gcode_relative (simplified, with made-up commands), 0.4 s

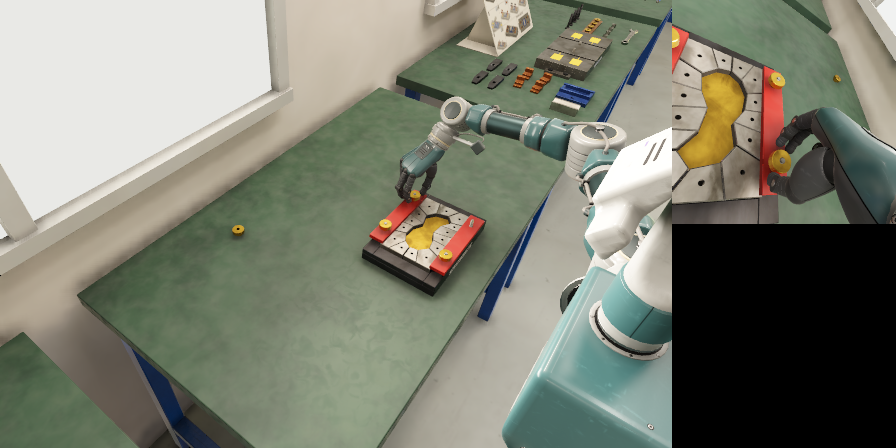R 533 -439 916, 0 -1 -100, 40 92 -1, 33, tips 15 26 125, 24 74 125, 6 73 125, -10 40 67, -21 39 59. Base. Camera 131 436 1696, 43 -58 -69, -79 -62 2

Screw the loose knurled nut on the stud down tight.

G91 G1 X-0.4 Y-0.1 Z-0.2 A0.1 B-0.1 C0.7 S25.7
M100 (thumb) 0.1 4.8 0.0
M100 (index) 0.0 -1.3 0.0
M100 (middle) 0.3 -1.3 0.0
